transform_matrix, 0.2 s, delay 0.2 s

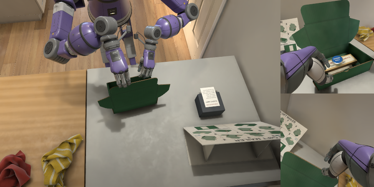R 567 -28 328, 26 9 -96, 96 0 26, 22, tips 15 29 124, 21 65 126, 4 66 125, -12 66 121. L 406 71 104, 7 -43 -90, -100 0 -7, 24, tips 15 -28 124, 21 -66 125, 4 -67 125, -13 -67 122. Base. Camera 991 -73 1030, -44 11 -89, 25 97 -1
right matrix: -0.024 0.965 0.262 0.567 0.996 0.001 0.089 -0.028 0.086 0.263 -0.961 0.328; gripper: 0.022; thumb: 0.015 0.029 0.124; index: 0.021 0.065 0.126; middle: 0.004 0.066 0.125; ring: -0.012 0.066 0.121
left matrix: -0.029 -0.997 0.067 0.406 -0.905 -0.002 -0.426 0.071 0.425 -0.073 -0.902 0.104; gripper: 0.024; thumb: 0.015 -0.028 0.124; index: 0.021 -0.066 0.125; middle: 0.004 -0.067 0.125; ring: -0.013 -0.067 0.122
base: 0.000 0.000 0.000

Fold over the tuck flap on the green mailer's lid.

right matrix: -0.024 0.965 0.262 0.566 0.996 0.001 0.089 -0.028 0.086 0.263 -0.961 0.310; thumb: 0.015 0.028 0.124; index: 0.021 0.065 0.125
left matrix: -0.029 -0.997 0.067 0.406 -0.905 -0.002 -0.426 0.062 0.425 -0.073 -0.902 0.084; thumb: 0.015 -0.027 0.124; index: 0.021 -0.066 0.126
